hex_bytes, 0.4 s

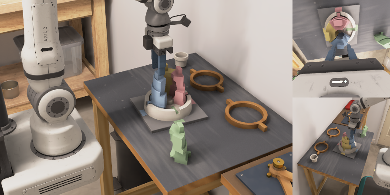R 31 661 1173, 1 100 0, 37 0 -93, 37. Camera 832, -1 55 84, 100 1 0

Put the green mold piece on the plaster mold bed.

770BD671F80880B8849BB
